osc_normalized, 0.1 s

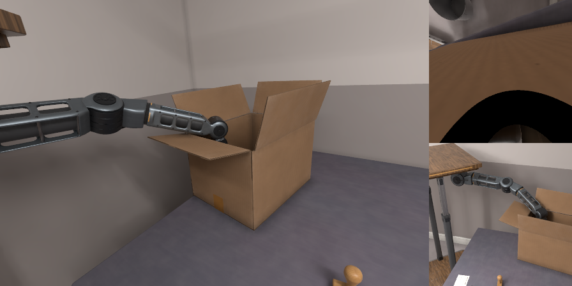R 674 -643 802, 9 -1 -100, 61 -79 6, 60. Camera -65 -559 1219, 94 -9 -33, -12 -99 -8

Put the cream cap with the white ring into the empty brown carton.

[0.000, -0.007, 0.075, 0.000, 0.000, 0.000, -0.28]
